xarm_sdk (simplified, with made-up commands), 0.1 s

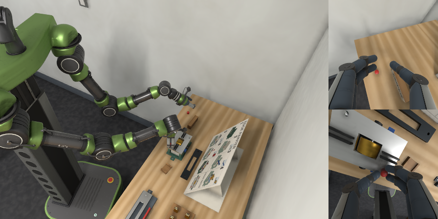R 597 165 86, 3 -10 -99, 26 -96 11, 11, tips 0 -15 145, 12 13 146, -12 12 146. L 661 478 115, 47 54 -70, 76 -66 0, 28, tips 0 23 146, 12 -22 146, -12 -22 147. Base. Camera 744 -615 1229, -16 66 -74, 97 24 1
right.set_servo_cartesian([596.8, 165.3, 86.1, 173.9, -0.1, 15.1])
right.set_gripper_position(71)
right.move_thumb(0.0, -14.9, 144.5)
right.move_index(11.5, 13.1, 145.8)
right.move_middle(-11.5, 12.3, 146.1)
left.set_servo_cartesian([661.0, 478.2, 115.4, -179.8, -45.8, 48.9])
left.set_gripper_position(188)
left.move_thumb(0.0, 23.4, 145.7)
left.move_index(11.5, -21.6, 146.4)
left.move_middle(-11.5, -21.7, 146.6)
base.move(0.0, 0.0, 0.0)

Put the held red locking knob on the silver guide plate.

right.set_servo_cartesian([597.1, 165.7, 96.0, 173.9, -0.1, 15.1])
right.set_gripper_position(162)
right.move_thumb(0.0, -21.9, 144.5)
right.move_index(11.5, 20.1, 145.8)
right.move_middle(-11.5, 20.0, 146.1)
left.set_servo_cartesian([660.9, 478.2, 115.5, -179.8, -45.8, 48.9])
left.set_gripper_position(191)
left.move_thumb(0.0, 23.3, 145.7)
